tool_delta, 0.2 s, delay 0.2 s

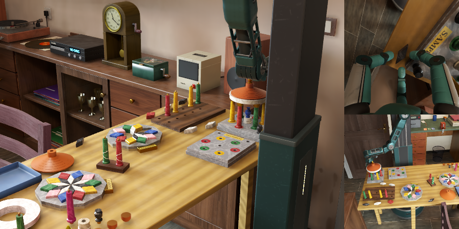R 444 733 1767, 0 100 0, -76 0 65, 40, tips 0 -28 152, 24 14 152, -25 14 152. Base. Camera 1615, 0 37 93, 100 0 0

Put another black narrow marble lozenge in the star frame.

R501501510500500493491t500504500i496498500m504497500 B500500500
